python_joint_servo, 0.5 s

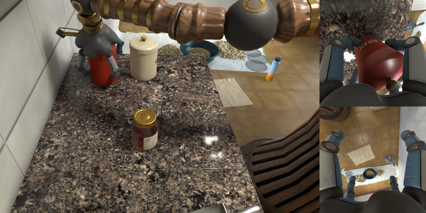R joints -33 100 82 124 83 91 132, 531 -452 264, 10 0 -100, 71 -70 7, 195, tips 0 -110 179, 109 0 179, 0 109 179, -109 0 179. L joints 16 76 -72 37 -94 79 -20, 939 132 65, 6 -35 -93, 80 -55 26, 98, tips 0 60 178, 58 0 178, 0 -58 178, -57 -1 178. Torso joints 340. Camera 628 849 554, 9 -74 -67, -98 -18 6
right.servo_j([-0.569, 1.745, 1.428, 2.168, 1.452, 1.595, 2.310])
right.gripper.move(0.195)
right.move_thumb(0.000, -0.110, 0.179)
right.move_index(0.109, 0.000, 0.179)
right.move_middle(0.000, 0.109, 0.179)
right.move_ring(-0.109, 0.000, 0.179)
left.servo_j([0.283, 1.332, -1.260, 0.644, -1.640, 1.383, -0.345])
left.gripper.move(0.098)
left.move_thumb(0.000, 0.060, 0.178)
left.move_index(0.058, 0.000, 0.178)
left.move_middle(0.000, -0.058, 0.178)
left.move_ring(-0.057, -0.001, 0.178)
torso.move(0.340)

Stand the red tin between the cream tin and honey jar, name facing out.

right.servo_j([-0.569, 1.746, 1.425, 2.169, 1.449, 1.595, 2.309])
left.servo_j([0.414, 1.326, -1.260, 0.924, -1.715, 1.380, 0.033])
left.gripper.move(0.083)
left.move_thumb(0.000, 0.027, 0.167)
left.move_index(0.012, 0.000, 0.160)
left.move_middle(0.000, -0.012, 0.160)
left.move_ring(-0.012, 0.002, 0.160)
torso.move(0.339)
